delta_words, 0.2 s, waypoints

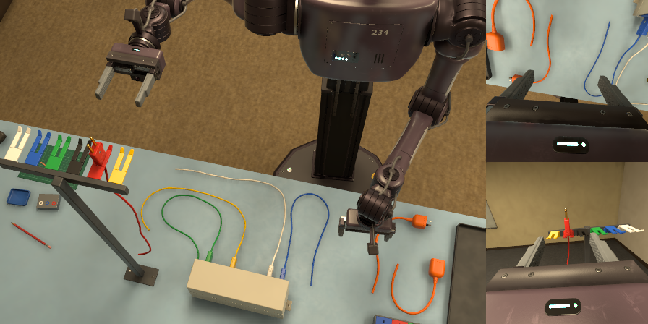R -322 928 624, -26 -9 -96, -97 0 26, 77. L 220 1437 489, 0 100 0, -99 0 13, 110. Base. Camera 1659, -7 89 45, 100 7 0

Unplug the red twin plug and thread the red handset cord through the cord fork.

R left 1 up 1 tipaway 0 L right 0 B500500500
